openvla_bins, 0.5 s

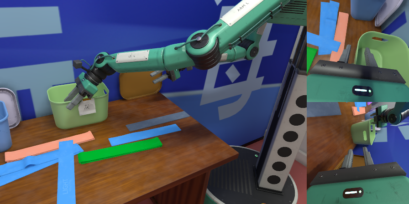R 5 -111 1135, -84 49 -21, -29 -75 -60, 29. L -323 4 940, -70 72 6, -44 -49 75, 40. Camera 593, 5 -88 -48

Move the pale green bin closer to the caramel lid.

128 128 128 128 128 128 67 127 133 131 128 128 128 1
